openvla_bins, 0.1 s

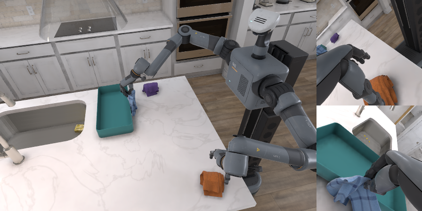R -196 -70 1274, -1 76 65, -98 12 -15, 0, tips 14 38 124, 24 51 124, 6 52 127, -13 48 121. L 280 272 867, 5 75 66, 4 66 -75, 96, tips 17 13 122, 29 -107 123, 6 -107 125, -18 -107 121. Base. Camera 899, -5 -75 -66

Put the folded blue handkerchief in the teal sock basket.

119 134 131 127 126 131 0 128 128 128 128 128 128 128 128 128 128 128 128 128 128 128 128 128 128 255 128 128 128 128 128 128 128 128 128 128 128 128 128 128 128
